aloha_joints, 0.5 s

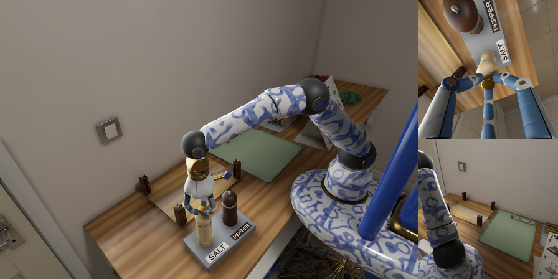R joints -60 37 -1 74 0 70 -64, 345 467 203, 1 0 -100, -54 84 -1, 20, tips 0 -18 146, 15 9 146, -16 10 146. Torso joints 574. Base. Camera -47 794 812, 59 -58 -56, -72 -69 -6
[-1.039, 0.639, -0.021, 1.286, 0.005, 1.213, -1.117, 0.14, 0.000, -0.018, 0.146, 0.015, 0.009, 0.146, -0.016, 0.010, 0.146, 0.574, 0.000, 0.000, 0.000]

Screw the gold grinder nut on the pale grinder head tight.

[-1.194, 0.651, -0.274, 1.290, 0.166, 1.216, -0.086, 0.03, 0.000, -0.005, 0.140, -0.002, -0.001, 0.136, 0.002, -0.002, 0.136, 0.575, 0.000, 0.000, 0.000]
